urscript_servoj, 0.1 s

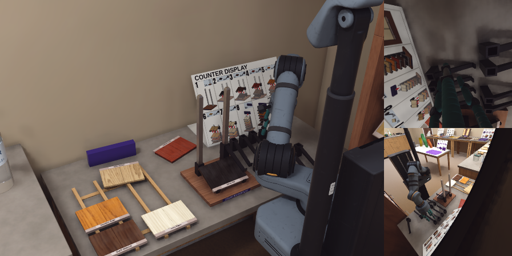R joints -30 76 46 83 2 51 -12, 566 -233 55, 24 2 -97, -83 -52 -22, 50. Torso joints 666. Base. Camera -569 798 1037, 73 -43 -53, -51 -86 0
servoj([-0.5178, 1.3327, 0.7946, 1.4474, 0.0424, 0.8868, -0.2099])
rq_move(155)
set_torso([0.666])
set_base([0.000, 0.000, 0.0000])

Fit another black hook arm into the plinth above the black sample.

servoj([-0.5243, 1.3320, 0.8403, 1.4417, 0.0695, 0.8342, -0.2054])
set_base([0.000, 0.000, -0.0003])
